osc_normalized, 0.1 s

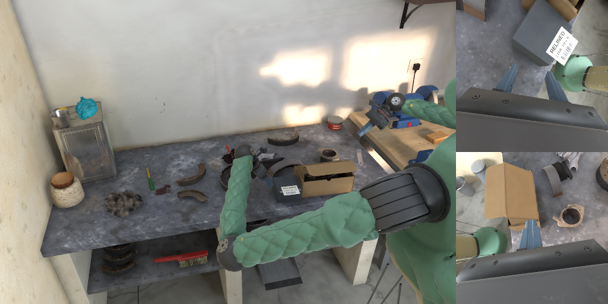R 776 -267 259, 13 70 -70, 98 -18 0, 0. L 790 224 115, -5 -51 -86, -98 -12 13, 55. Base. Camera -414 845 1209, 78 -28 -57, -36 -93 -4

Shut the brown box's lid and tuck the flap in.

[0.000, 0.000, 0.000, 0.000, 0.000, 0.000, 1.00, 0.025, 0.006, -0.003, -0.043, -0.033, -0.099, 0.00, 0.000, 0.000, 0.000]
